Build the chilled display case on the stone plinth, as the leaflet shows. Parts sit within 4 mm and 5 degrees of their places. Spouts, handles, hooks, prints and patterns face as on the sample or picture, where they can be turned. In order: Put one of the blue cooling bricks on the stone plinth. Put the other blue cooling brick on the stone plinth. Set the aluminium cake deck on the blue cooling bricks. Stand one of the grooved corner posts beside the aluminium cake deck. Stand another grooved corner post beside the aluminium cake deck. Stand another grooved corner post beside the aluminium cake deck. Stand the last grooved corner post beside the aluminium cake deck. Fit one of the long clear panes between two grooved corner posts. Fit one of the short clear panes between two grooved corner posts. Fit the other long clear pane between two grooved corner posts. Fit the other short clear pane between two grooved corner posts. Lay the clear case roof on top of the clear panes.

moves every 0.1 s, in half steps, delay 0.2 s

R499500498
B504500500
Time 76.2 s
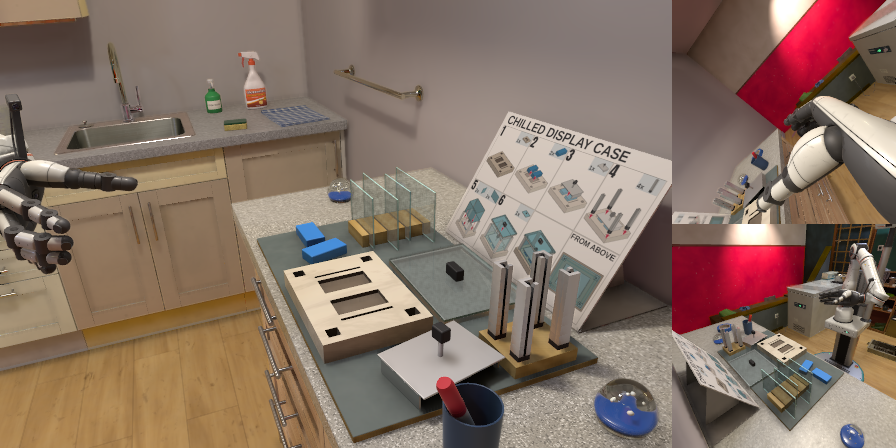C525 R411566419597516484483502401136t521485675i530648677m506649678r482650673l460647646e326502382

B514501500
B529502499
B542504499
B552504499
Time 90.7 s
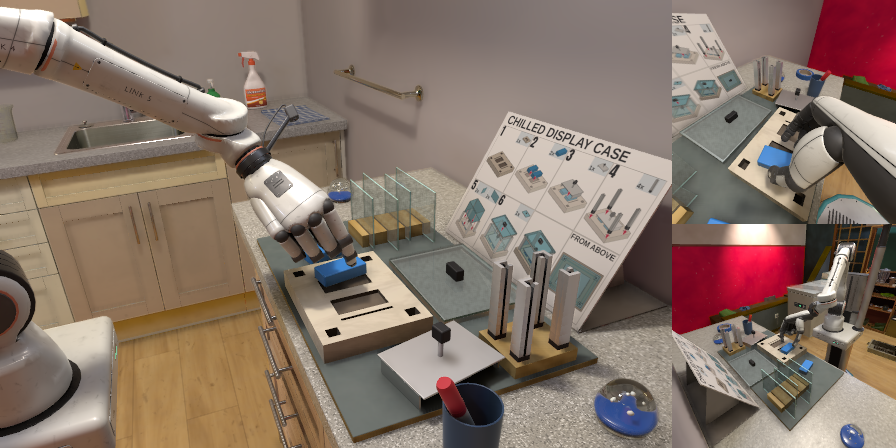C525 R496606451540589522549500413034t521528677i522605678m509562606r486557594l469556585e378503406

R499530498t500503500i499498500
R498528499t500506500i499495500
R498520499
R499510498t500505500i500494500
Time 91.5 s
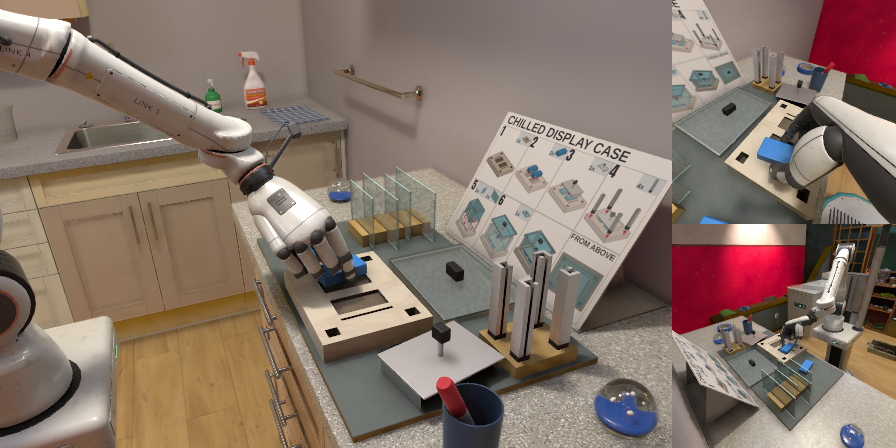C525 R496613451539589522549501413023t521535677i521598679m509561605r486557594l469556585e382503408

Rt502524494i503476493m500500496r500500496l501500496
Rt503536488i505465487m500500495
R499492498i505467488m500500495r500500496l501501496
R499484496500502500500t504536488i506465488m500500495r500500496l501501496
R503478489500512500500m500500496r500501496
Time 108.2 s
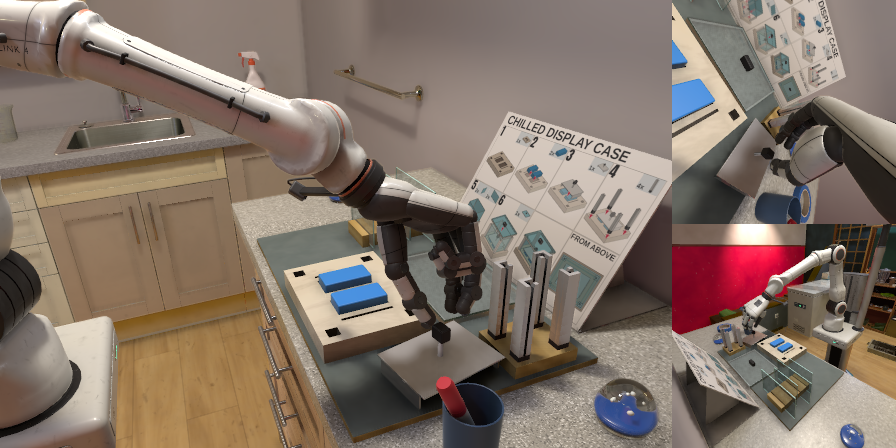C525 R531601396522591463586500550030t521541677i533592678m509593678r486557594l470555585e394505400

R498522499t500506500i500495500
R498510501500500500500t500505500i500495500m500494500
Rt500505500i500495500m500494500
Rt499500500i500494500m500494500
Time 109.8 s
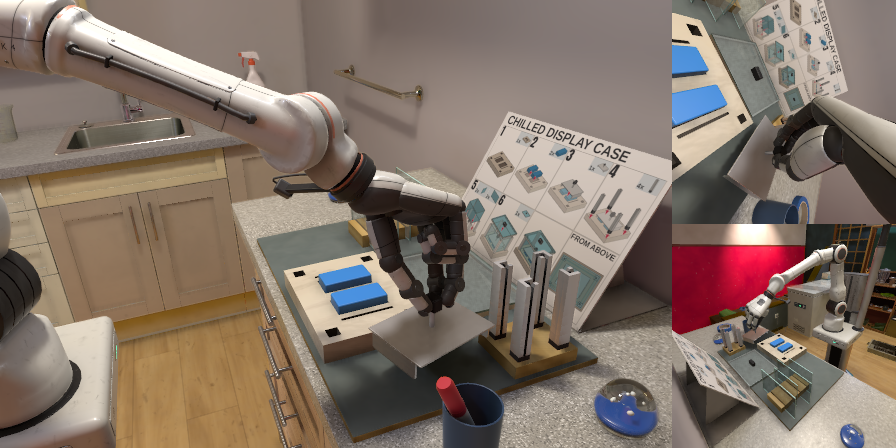C525 R528598400526590466578500562011t522550676i534583678m509582678r486558584l470557576e390504400

R470468534502462501500
R470470534502462501500r500502498l500501499
R468472534502462501500
R470476534501464502500
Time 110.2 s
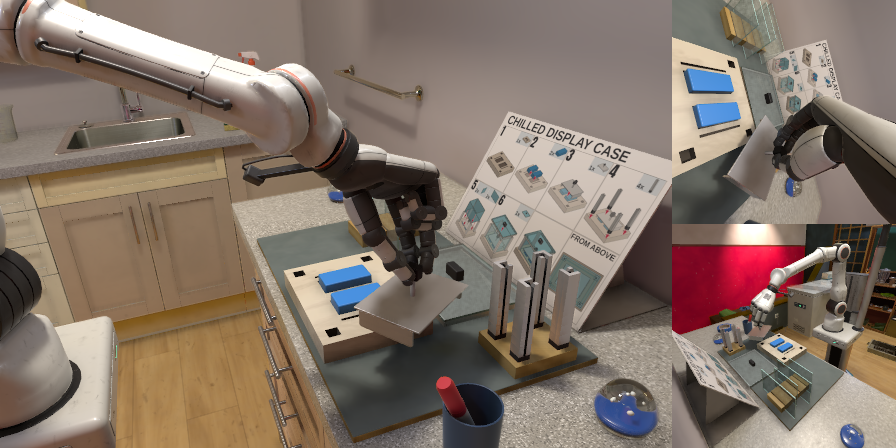C525 R522591408535590475558500582011t522551676i534583678m509582678r486559581l469558573e384503400

R470480534501462502500
R468480534502462501500
R470482532502464501500
R468484534501462502500
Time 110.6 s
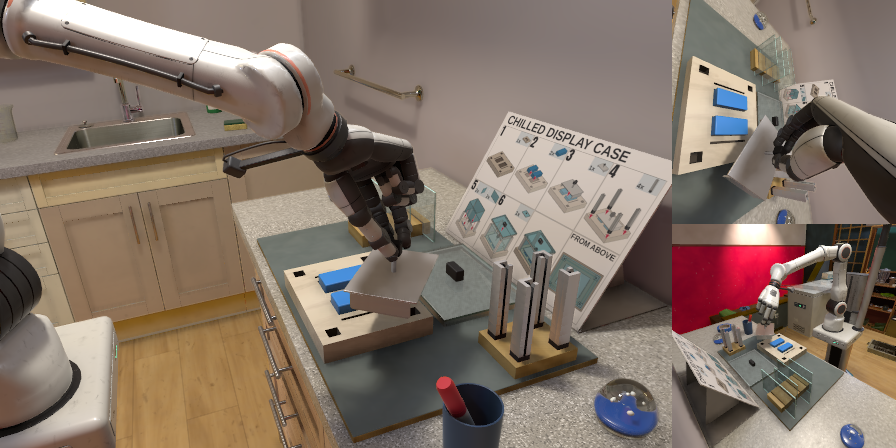C525 R517587416540590484536500593011t522551676i534583678m509582678r486560579l469559572e383503400

R470488534501462504500
R470492534501464504500
R470496534501464502500
R470502534501462502500
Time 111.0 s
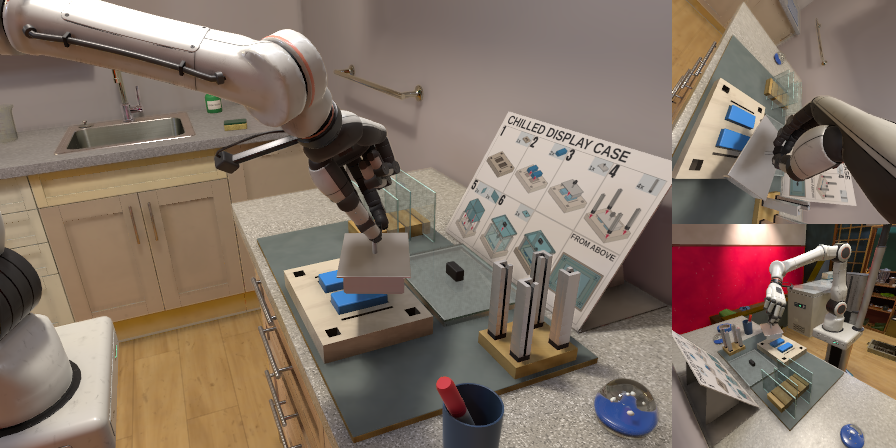C525 R509583425543590498504500600011t522551676i534583678m509582678r486560579l469559572e384503400

R472518533501464502500
R474538531501466502500
R480556523501476504500
R489566512501486504500
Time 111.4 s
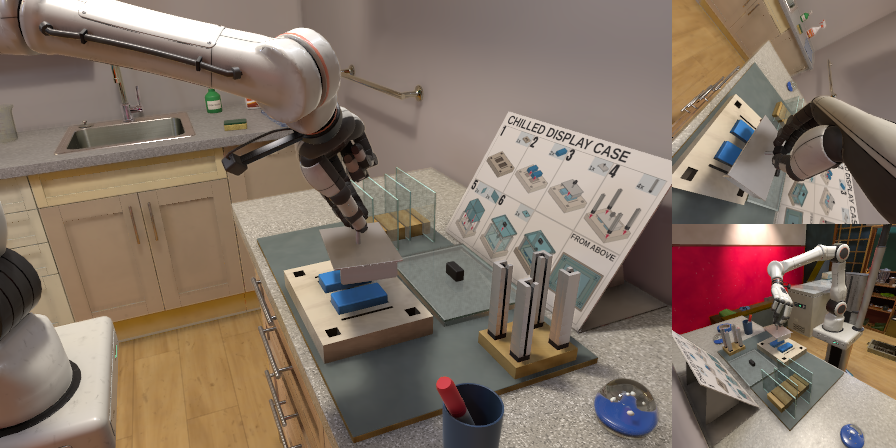C525 R503584433542590510477500597011t522551676i534583678m509582678r486560579l469559572e387503400

R495556504
R498534501
R498514499
hold
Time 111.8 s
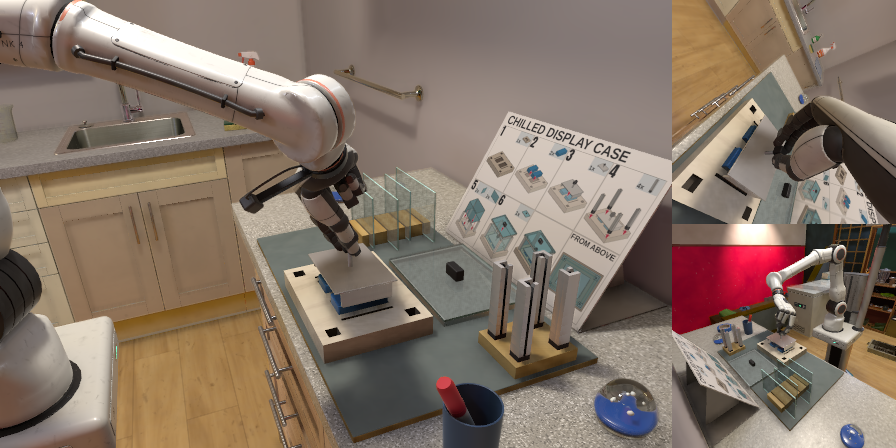C525 R501597437539591515465499593011t522551676i534583678m509582678r486560579l469559572e393505400

hold
hold
hold
R498502499501500498500
R498506499
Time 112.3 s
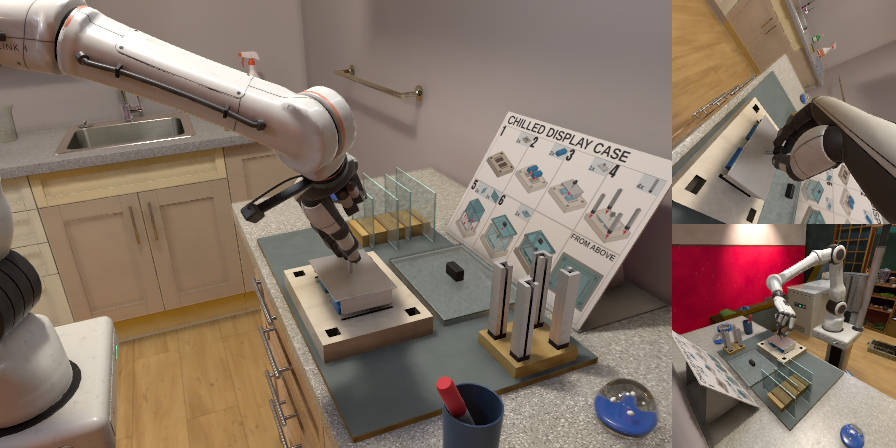C525 R500599437539591515465499594011t522551676i534583678m509582678r486560579l469559572e394505400

R498508499
R499508498
R499508498
R498508499
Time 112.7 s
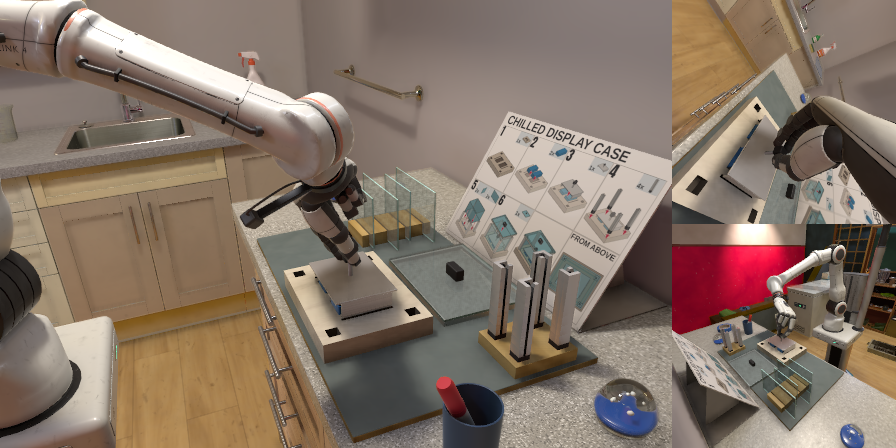C525 R500601437540590516465499594011t522551676i534583678m509582678r486560579l469559572e394505400

R498508499
R498506499
hold
hold
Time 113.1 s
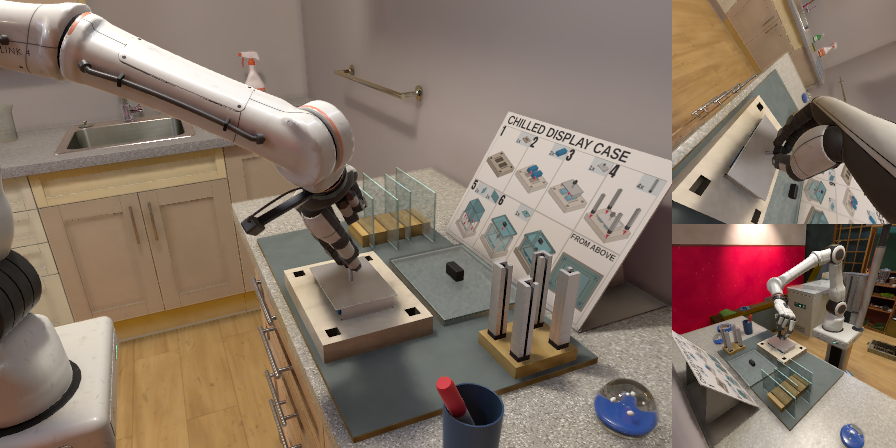C525 R500603437540590516465499594011t522550676i534583678m509582678r486560579l469559572e395505400

Rt503527490i497487495m499487494
Rt501509497i499495498m500495498
Rt500499500i500501500m500501500
R498496501t500499500i500501500m500501500
R498484501t500499500i500502500m500502500
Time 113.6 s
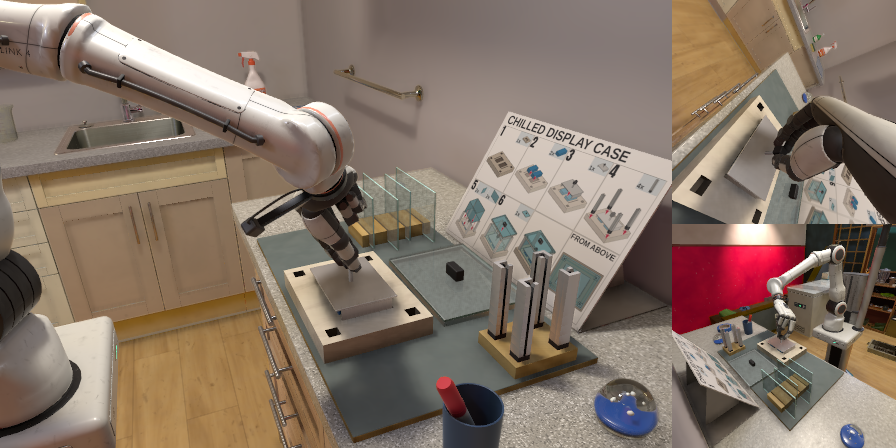C525 R500603437540590516465499594013t522549676i534583678m510583678r486560579l469559572e395505400

R500470500499502498500t500499500i500502500m500502500
R503448497499504498500t500495500i500505500m500506500r500499502l500499502
R510434493499508498500t500497500i500502500m500503500r500497504
R528440483499520496500t500494500i500506500m500506500r500498508l501497507
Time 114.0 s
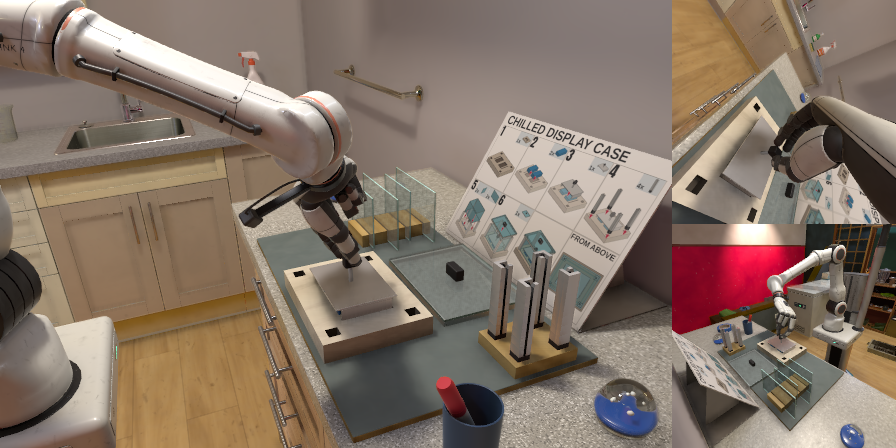C525 R501599437540590515466499594018t522547677i534586678m509586678r486560579l469559572e393505400

R545456476498530494500i500504500r500499507l501499505
R553476474496534495500t500497500r500499504l501499503
R557486473496536493500r500500503l501500502
R557492473497538490500r500500503l500500502
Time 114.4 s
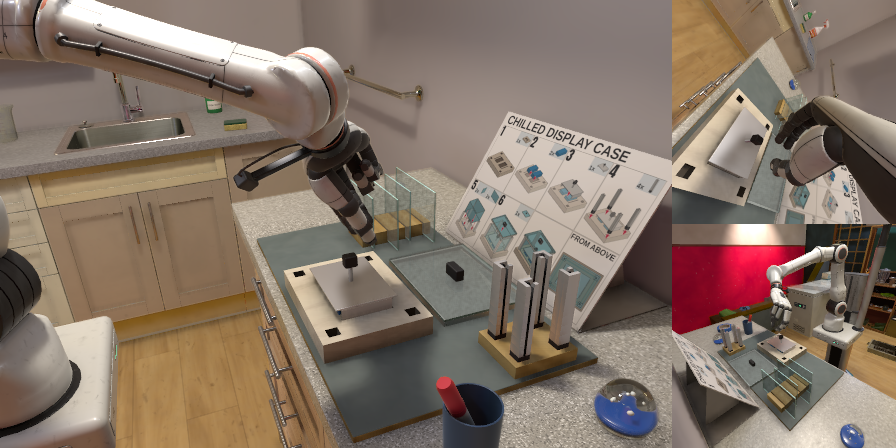C525 R507588434544589509478501598029t522541677i534592678m510592678r486558587l469556578e390504400

R555492473497538490500r500500503l500500502
R555490473495538491500r500500503l500500502
R555492473495536491500r500500503l501500502
R557492475497536488500l501500502
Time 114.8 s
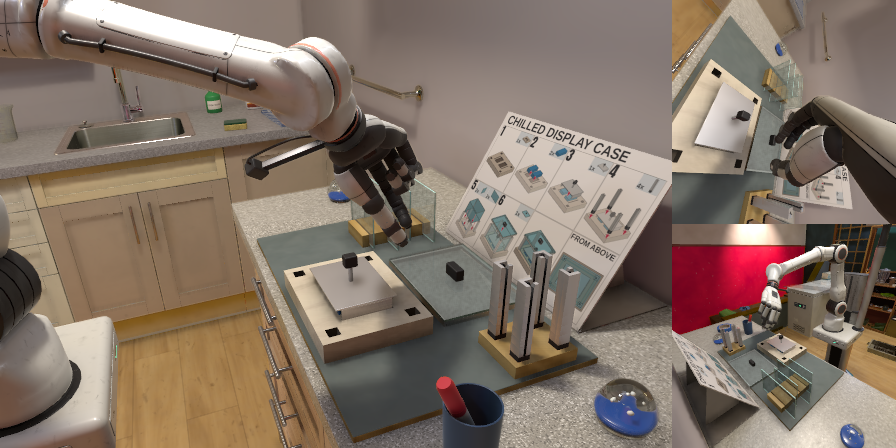C525 R521585426548587491510504599031t522541677i534592678m510593678r486557591l469556581e390504400

R559494474497536488500l501500502
R557496475495536491500l500499502
R557496475495536491500l500499501
R559494474495536491500
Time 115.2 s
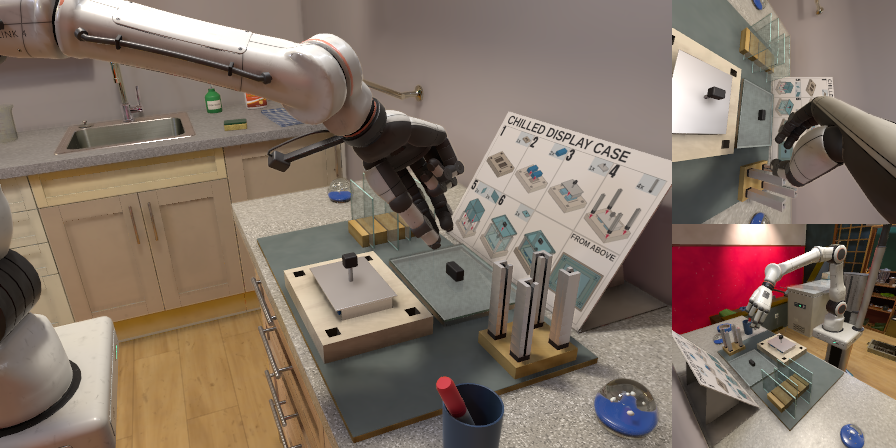C525 R534584420548584476537505593031t522541677i534592678m510593678r486557594l470556584e393505401

R560496476495536491500
R562496475495538489500
R562496475495536489500
R562496477495536491500
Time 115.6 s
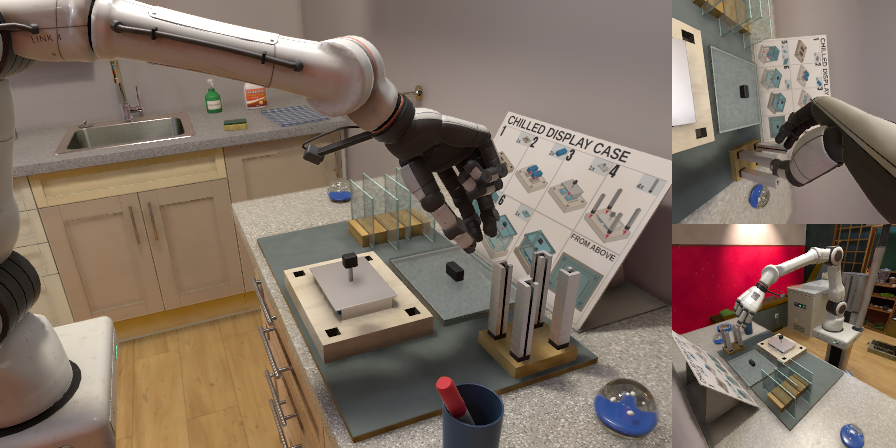C525 R547583413543581461562506579031t522541677i534593678m509593678r486557594l469555584e400507402

R564498477495536491500
R564498477495536489500
R563496475493536490500
R563496475493536490500
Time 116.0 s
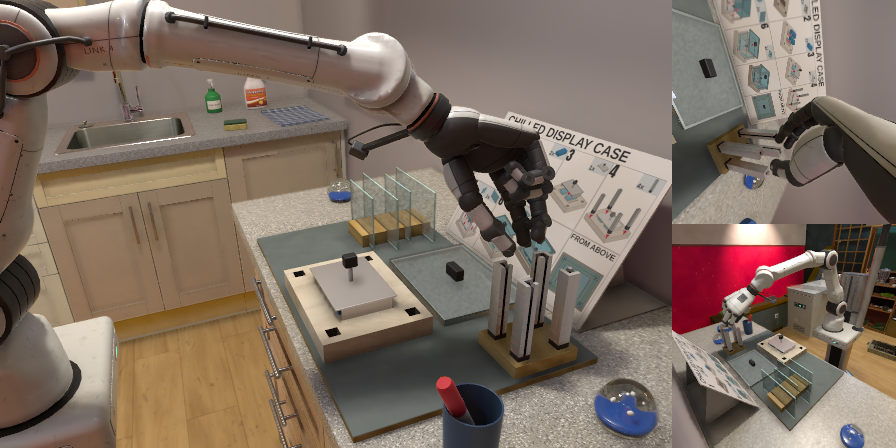C525 R561583408534579448581504559031t522541677i534593678m510593678r486557594l469555584e411511405

R560500478493534492500
R539508484496522493500
R519514492496510495500
R503508497
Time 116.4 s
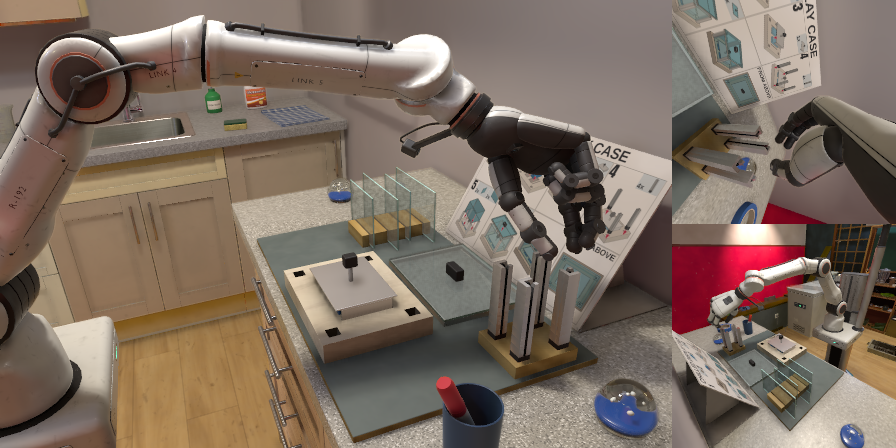C525 R574583402523575439593501536031t522541677i534593678m509593678r486557594l469555584e426521409

hold
hold
hold
hold
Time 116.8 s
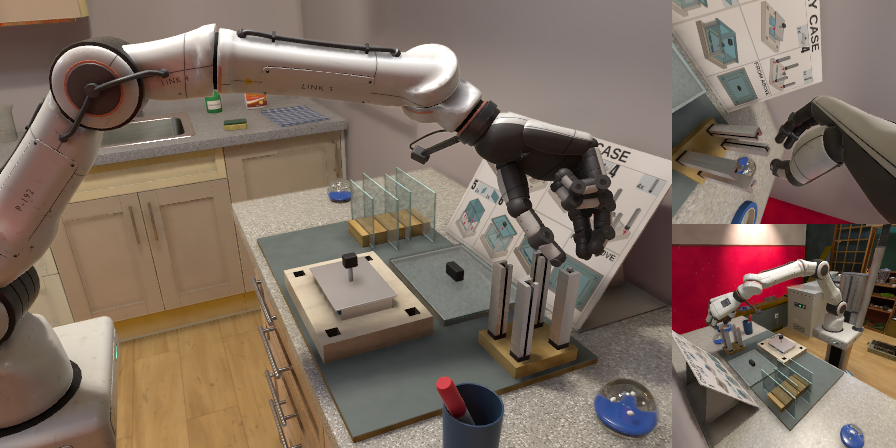C525 R575584402523574437594500534031t522541677i534593678m509593678r486557594l469555584e428523410

R498500499
R498506501
R496516501500502500500
R497530503
R498538501
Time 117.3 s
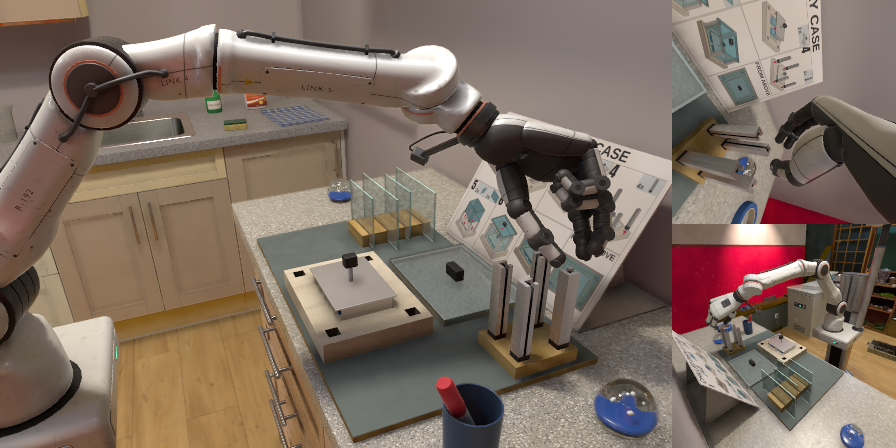C525 R575585402523574437594500534031t522541677i534593678m509593678r486557594l469555584e428523410

R498540501t500505500i500495500m499494499
R498532499
R498520501i500495500m500494500
R498508499t499504500i500495500m500496500
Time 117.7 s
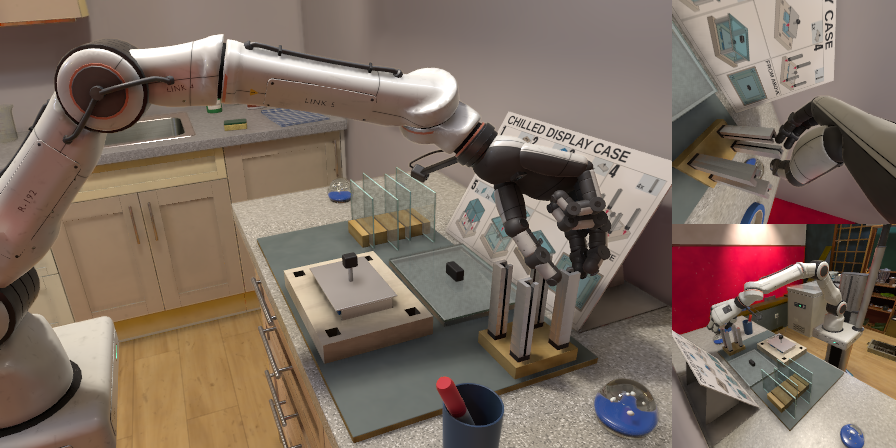C525 R575593402522574437594500533029t522542677i534591678m509591678r486557594l469555584e430524410

Rt499504500i500495500m500495500
Rt500504500i500494500m500495500
Rt501506498i499497499m500498499
Rt502520494i498492497m500493496r500500497l501501497
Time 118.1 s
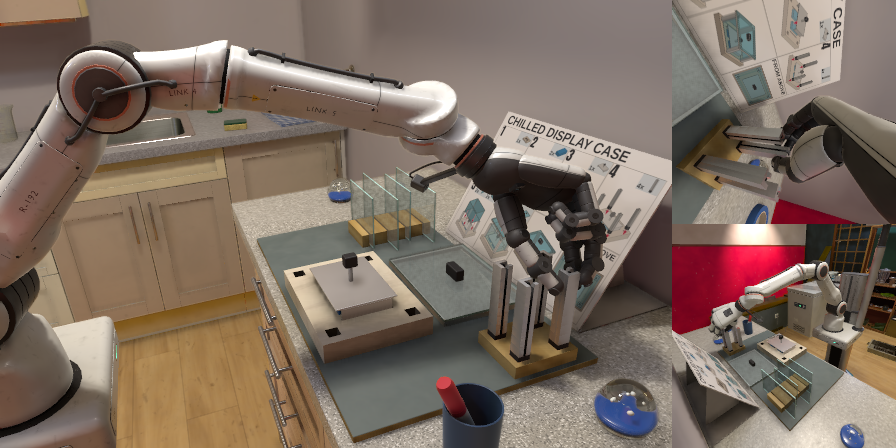C525 R575596402522574437594500533018t521546677i534585678m509585678r486557594l469555584e430524410

Rt503532488i497486494m499487493r500500496l501501496
R498490499t504535486i497483493m499484492r500500496
R498478501i497482493m499483492r500500496l501501496
R498454501r500500496
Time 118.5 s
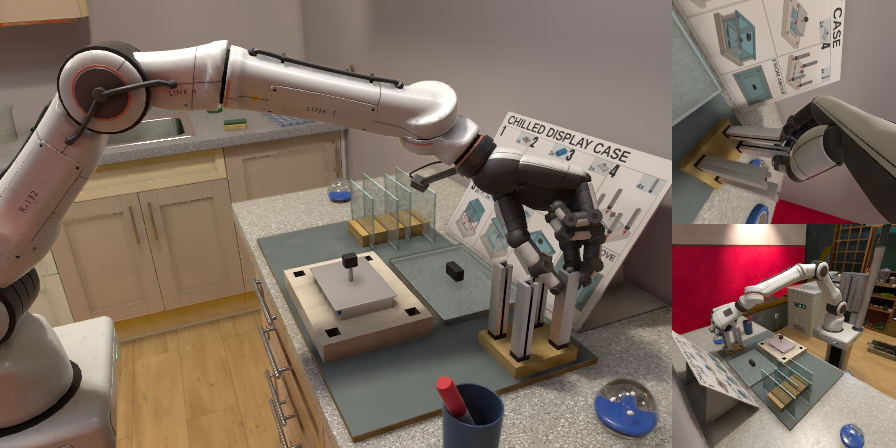C525 R575596402522574437594500533014t521549676i533584678m509584678r486557591l470556582e430524410

R498428501r500501496l501501497
R492404500498498494500r500501496l500501497
R482396503497494488500
R469404507495486483500r499501496l500501497
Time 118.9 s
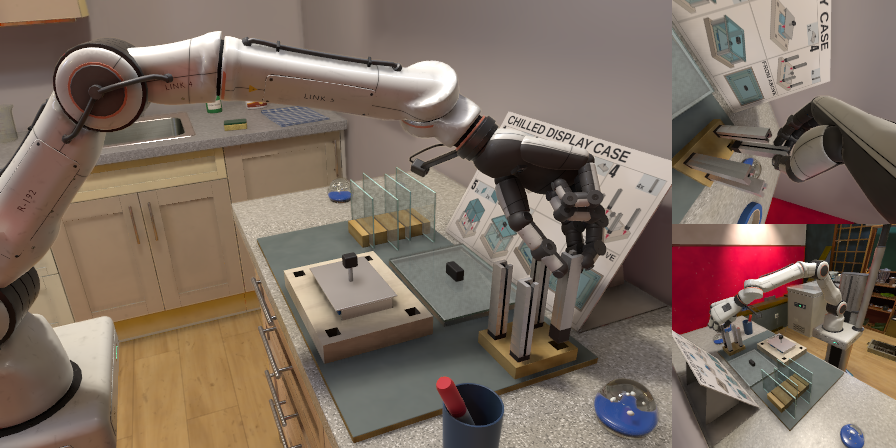C525 R575587402522574437594500533013t522549676i534583678m510583677r486557586l470557577e429523410

R457422511492478479500
R449442511488474481500r499501497l500501497
R445458512489470483500
R443470511491468484500r500502498
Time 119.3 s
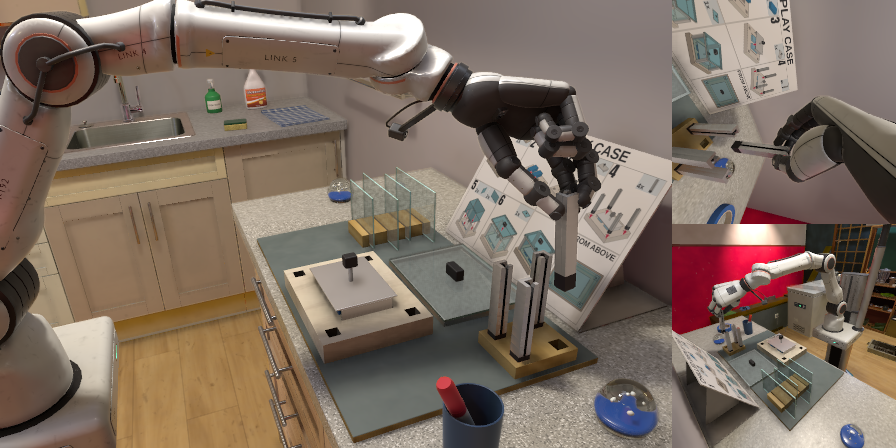C525 R571568404535569437591492541013t522549676i534583678m510583677r486558582l470559574e415514408

R445478510492468486500
R445484510492468488500
R445490510495468491500
R445496510495466491500
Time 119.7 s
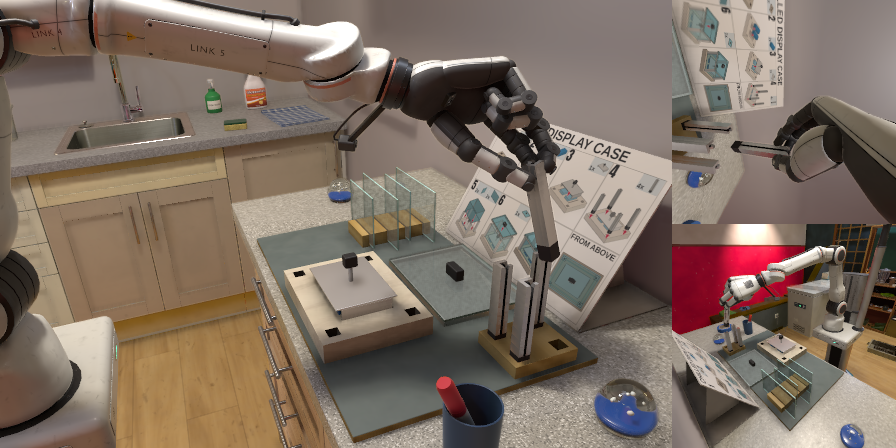C525 R559558407561556444575483564013t522549676i534583678m510583677r486560579l469559572e395505404

R447502510496464493500
R449512511497464497500
R453520510496464501500
R457522509495464504500
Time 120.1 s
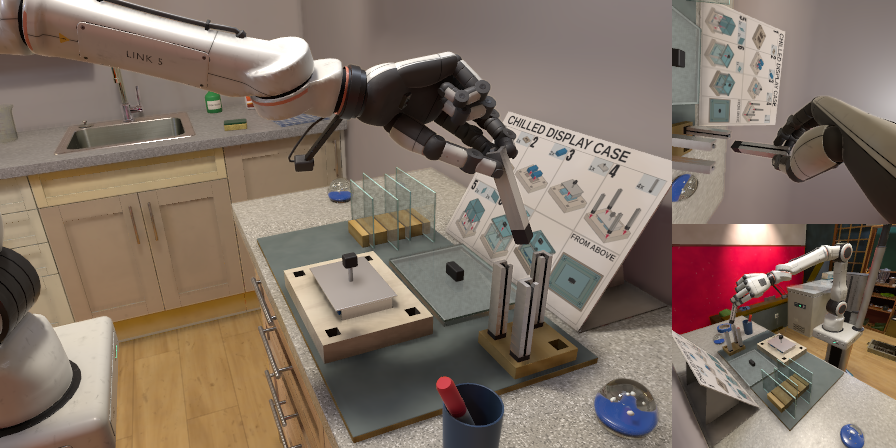C525 R548555411578548460553482582013t522549676i534583678m510583677r486560579l469559572e381503401

R458526506494464508500
R464528506495464510500
R468532505495464512500
R474534504494466514500
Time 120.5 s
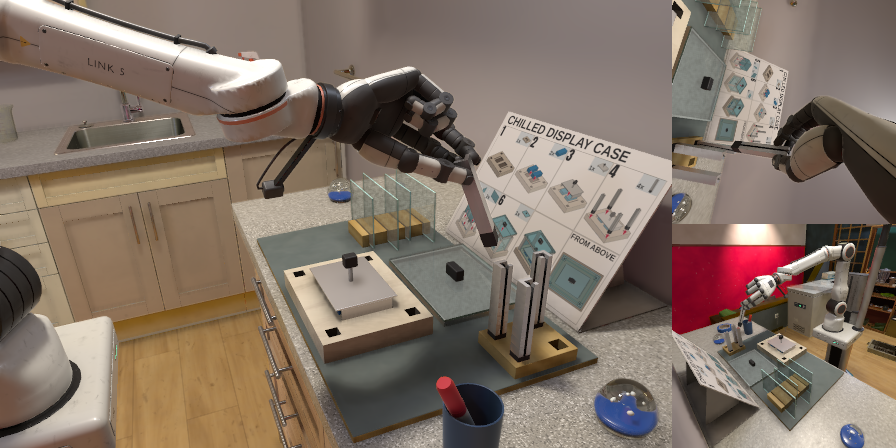C525 R538559414586548481529486595013t522549676i534583678m510583677r486560579l469559572e376502400

R476536503492466517500
R478536502492468517500
R478536502493468519500
R480532504491468519500
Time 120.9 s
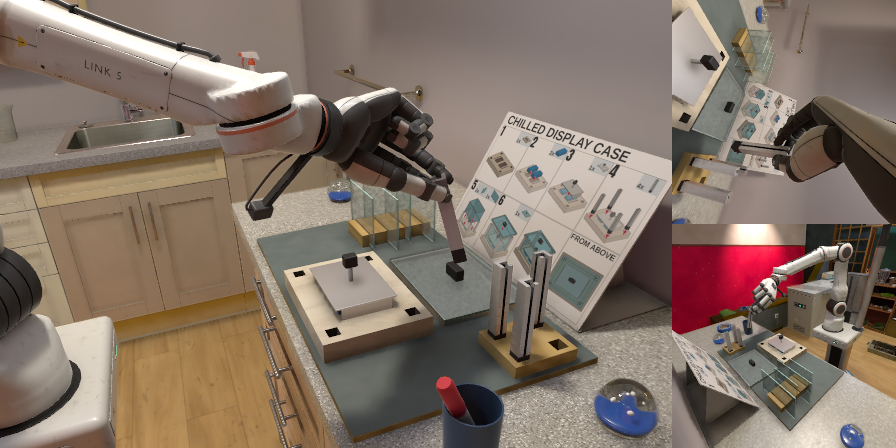C525 R531567417583555501504492600013t522549676i534583678m510583677r486560579l469559572e381503399

R484530503491468517500
R487536504491468517500
R488546503491470517500
R492544502492480515500
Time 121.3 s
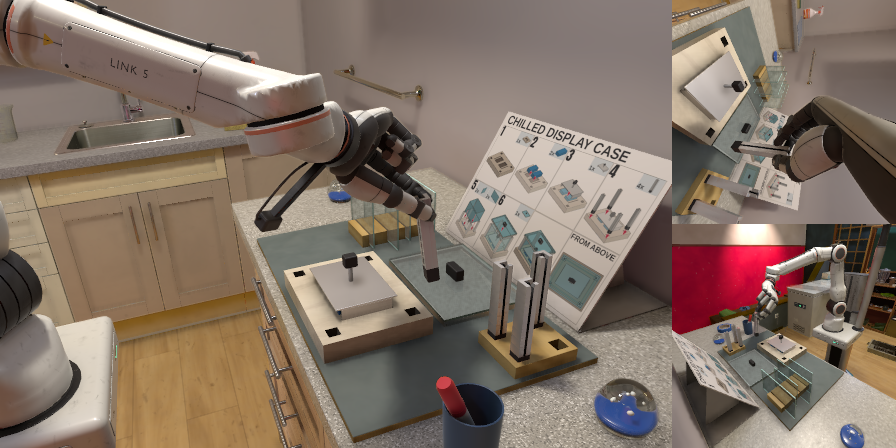C525 R526575419574566516480498598013t522549676i534583678m510583677r486560579l469559572e390504397

R496536501497490511500
R498522501
R499510498501500502500
hold
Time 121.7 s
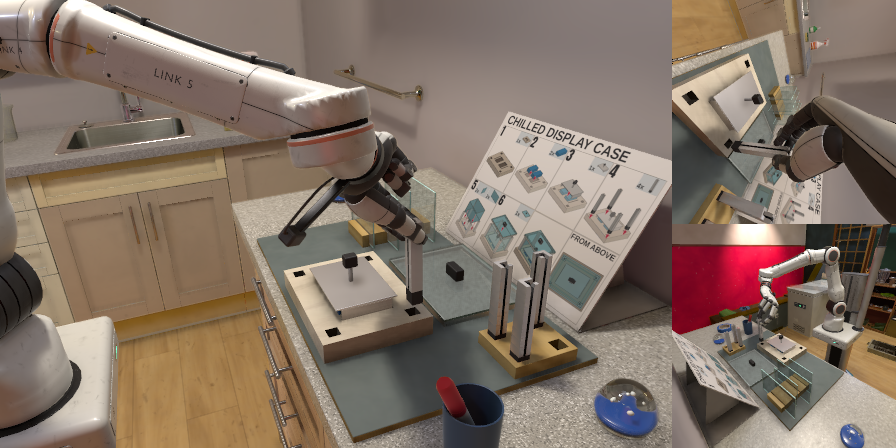C525 R523584420563574524465500594013t522549676i534583678m510583677r486560579l469559572e400507395

hold
R498498501
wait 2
R498498501
R499498502
hold
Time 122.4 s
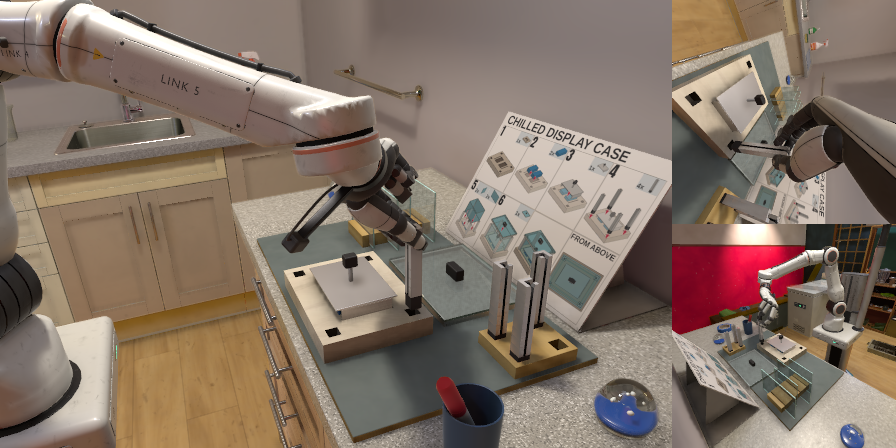C525 R523586420562575524465499594013t522549676i534583678m510583677r486560579l469559572e401507395

hold
R498498499
hold
R498502499
R498506499
R498508499
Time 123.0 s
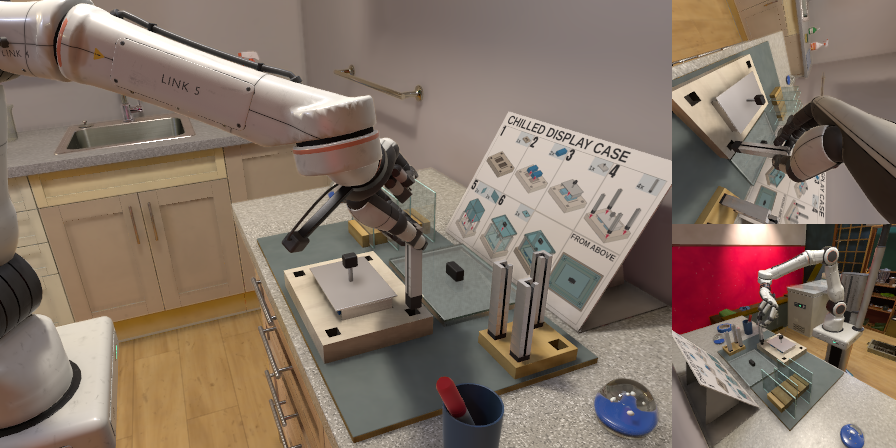C525 R523586420562575524465499594013t522549676i534583678m510583677r486560579l469559572e401507395

R498508499
R498508499
R498508501501500502500
R498508501
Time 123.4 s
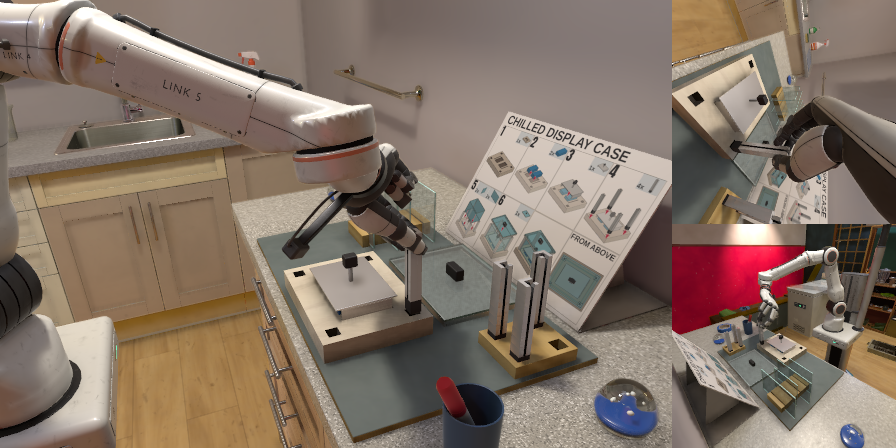C525 R523588420562575524465499594013t522549676i534583678m510583677r486560579l469559572e401507395

R498510501
R498510499
R498508499
R498508499
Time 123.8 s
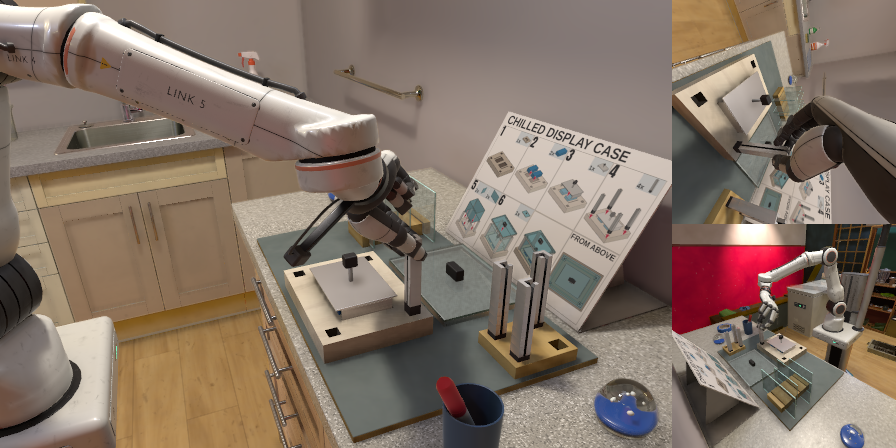C525 R523590420561575524465499594013t522549676i534583678m510583677r486560579l469559572e402508394

R498508501
R498510501
R498508501
R498508499
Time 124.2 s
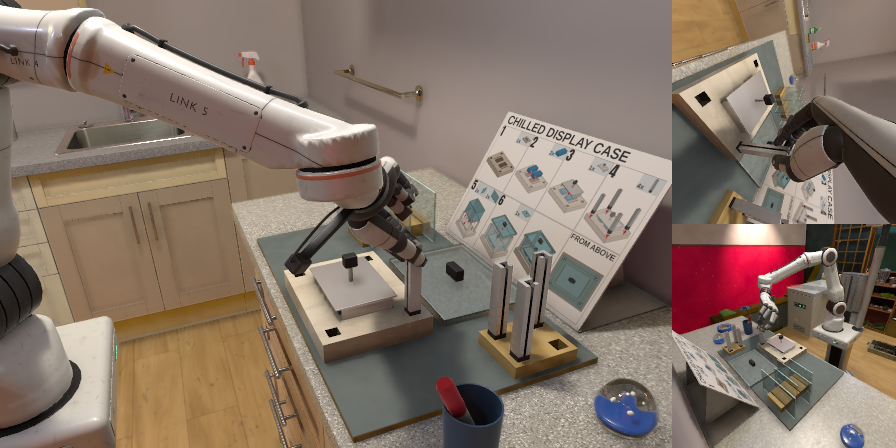C525 R523593420561575524465499594013t522549676i534583678m510583677r486560579l469559572e403508394

R498506499
hold
R498502501
hold
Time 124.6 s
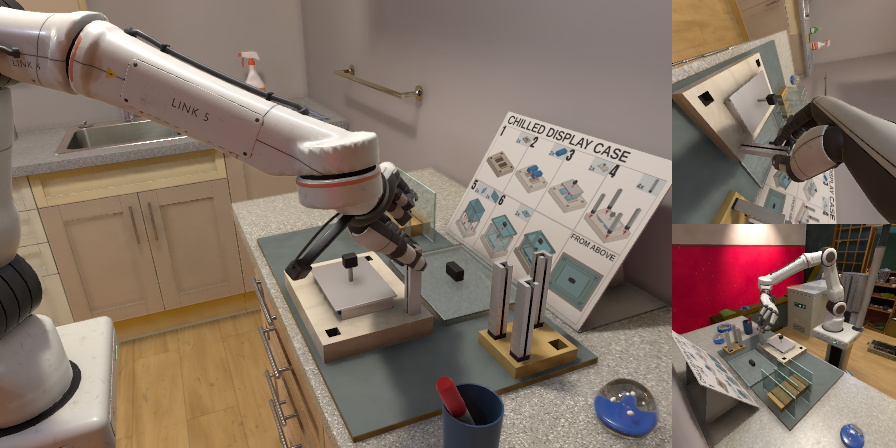C525 R523595420561575524465499594013t522549676i534583678m510583677r486560579l469559572e404508394

hold
R498498501
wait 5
Rt502517494i499491497m499491496
R498496499t499500500i500499500m500499500
Rt500499500i500501500m500501500
R499496498t500499500i499502500m500502500
R500484500t500499500i500502500m500502500
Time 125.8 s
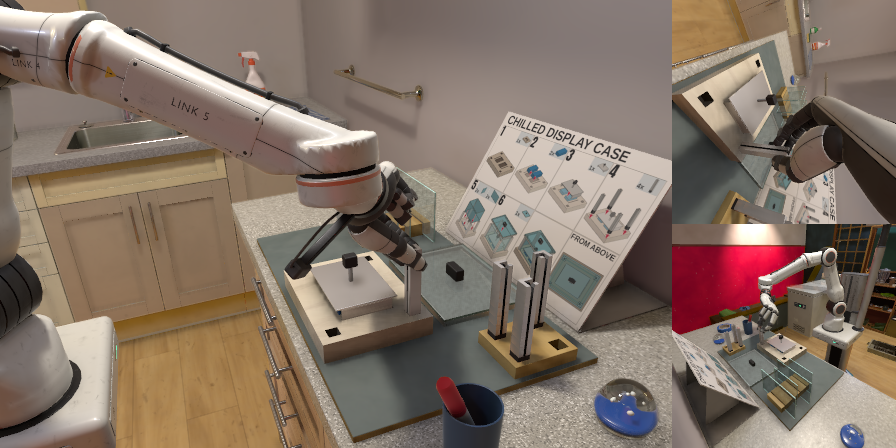C525 R523594420561575524465499594016t521547677i534584678m510584678r486560579l469559572e403508394

R500468500i500503500m500503500
R502446499t500494500i500506500m500506500r500500504l500498505
R512430499t500495500r500498505l500498504
R542442494499502498500m499504500r500498510l501497508
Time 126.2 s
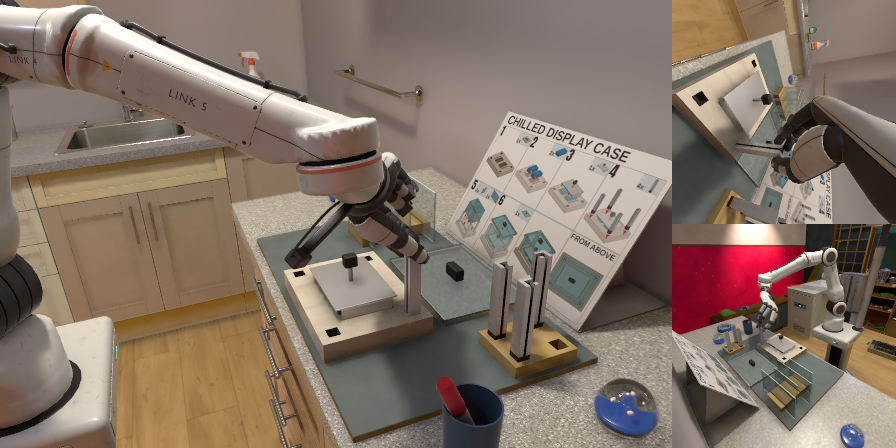C525 R523590420561575524465499594020t521546677i534587678m510587678r486560580l469559572e403508394

R576470488500504500500r500498507l501499505
R597492484500504500500r500500505l500500504
R606504483501504498500r500500503l500500502
R609506482501504498500r500500503l500500502
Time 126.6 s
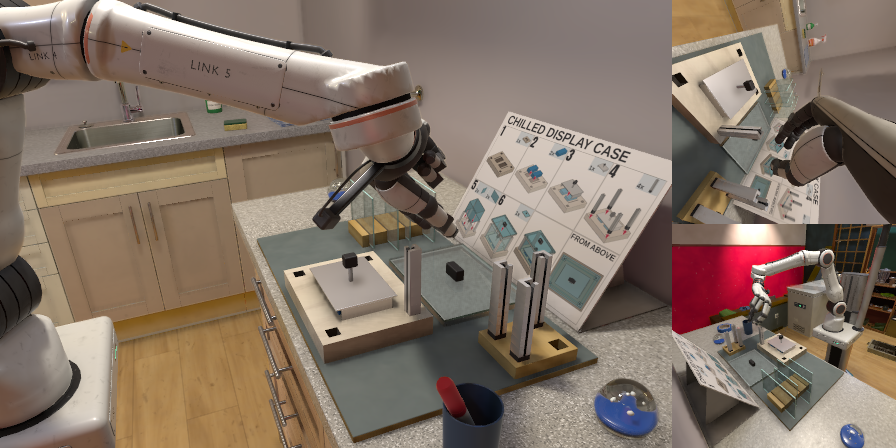C525 R535580418561576523466499594030t521541677i534592678m509592678r486558590l469556580e408510393

R605508481501506498500l501500502
R597506484r500499502l501500502
R585506485499504496500
R553512490l500499501
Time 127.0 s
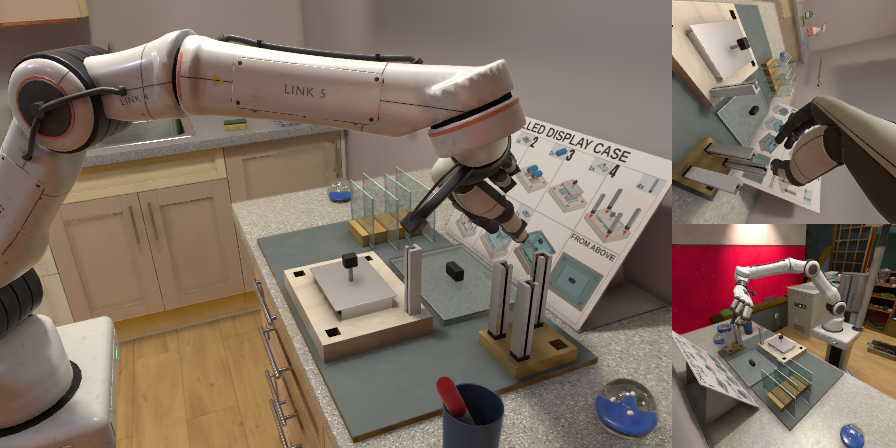C525 R559581414561576521469499595030t521541677i534592678m509593678r486558593l469556583e429524390

R522518498
R504510501501502496500
hold
hold
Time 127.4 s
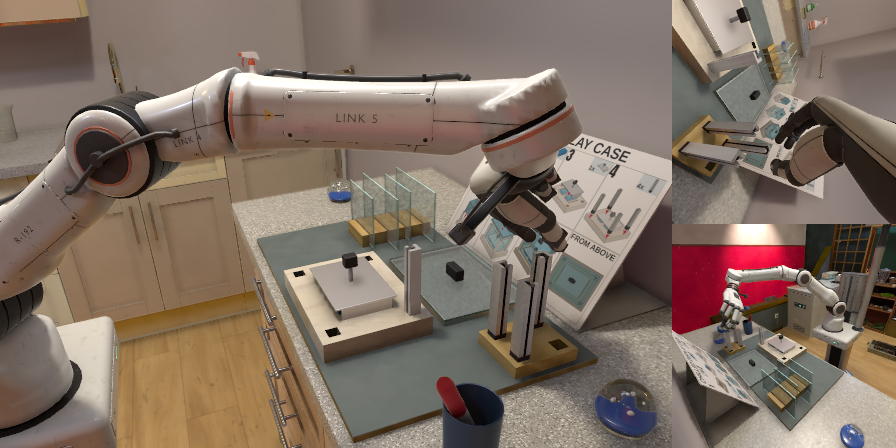C525 R569585412562576520470500595030t521541677i534592678m509593678r486557594l469555584e441536388

hold
R496510501499500498500
R497524503
R497536503
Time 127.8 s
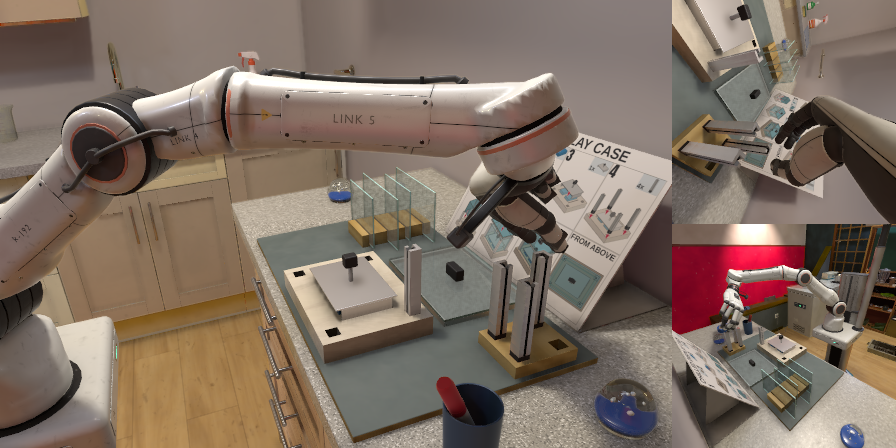C525 R569585412563575520470500595030t521541677i534592678m509593678r486557594l469555584e440536388

R496540501t500503500i500497500m500497500
R496536501t500505500i500494500m500495500
R498526501m500495500
R498512499t500504500i500494500m500495500
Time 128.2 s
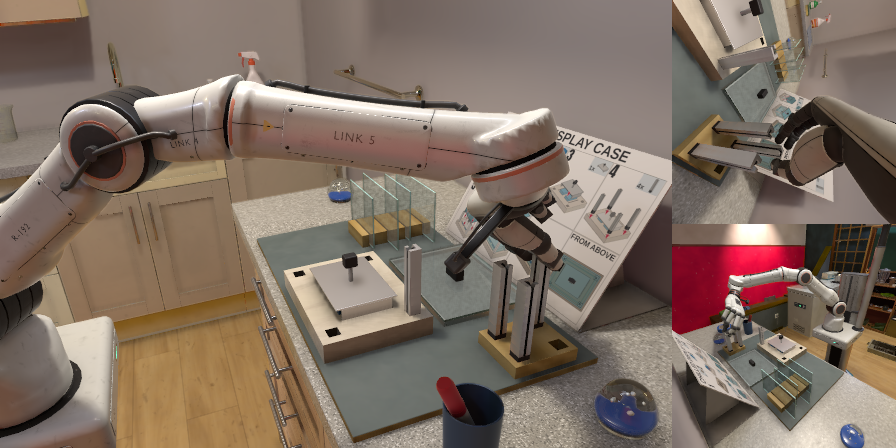C525 R569593413564575520470500595027t521543677i534590678m509591678r486557594l469555584e440535388

Rt500504500i500494500m500495500
Rt500504500i500494500m500495500
Rt500499500i500500499m500495500
Rt501514496i498493497m500495497r500500498l501500499
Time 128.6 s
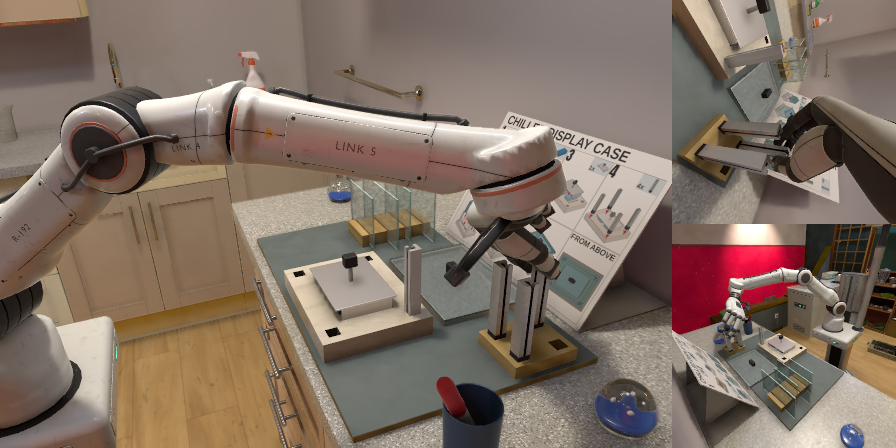C525 R569596413564575520470500595017t521546677i534584679m509585678r486557594l469555584e440535388

Rt502528490i497487495m499490494r500500496l501501496
R496496501t504538485i497482493m499486492r500500496
R496484501t504535486m499485493r500500496l501501496
R498466501i496481493r500500496l501501497
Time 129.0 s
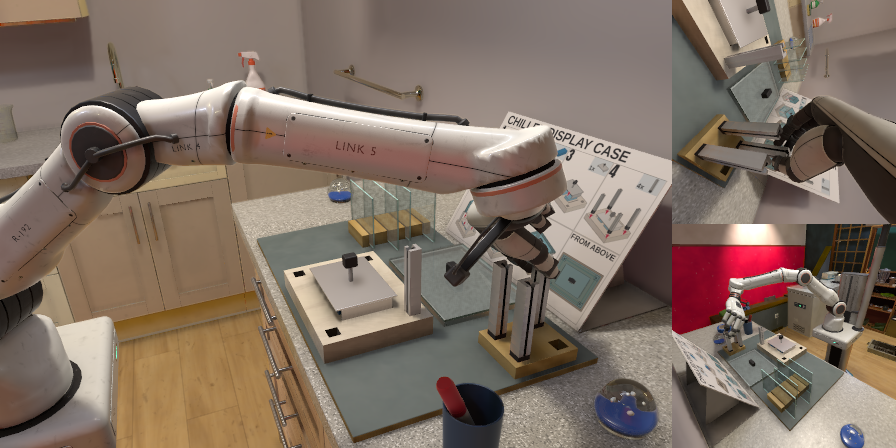C525 R569596413563575520470500595013t521548676i534583678m509583677r486557591l470556582e440535388

R495442504r500500496l501501497
R484424511r500501496l500501497
R462426532500498500500i497481493r500501496l500501497
R436444552
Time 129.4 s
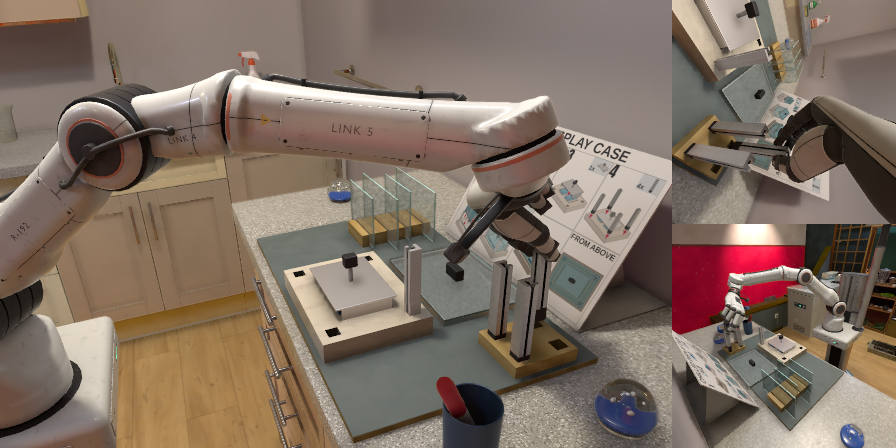C525 R568587413564575520470500595013t521549676i533583678m509583677r486557586l470557577e439534388

R423460563500498500500r499501497l500501497
R416468567
R413474572500496500500r499502498
R415476571
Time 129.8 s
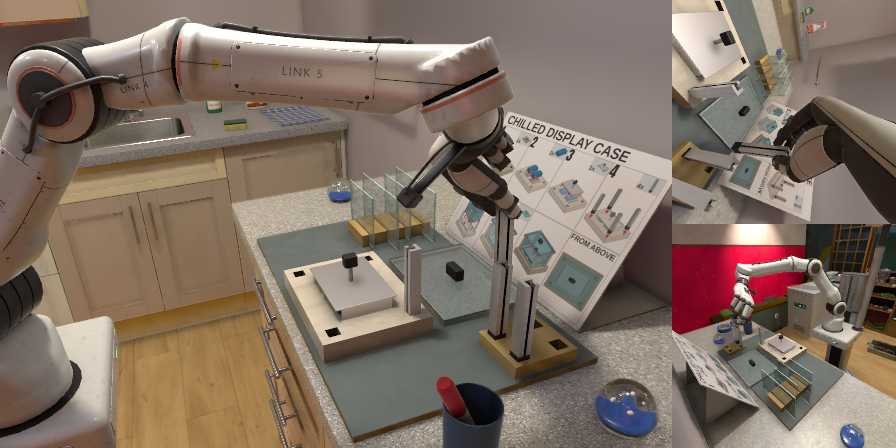C525 R555576424564574520469500595013t521549676i534582678m509583677r486558582l470559574e427522393

R416474569
R415474571501496502500r500502498l500500499
R415472571
R418476568
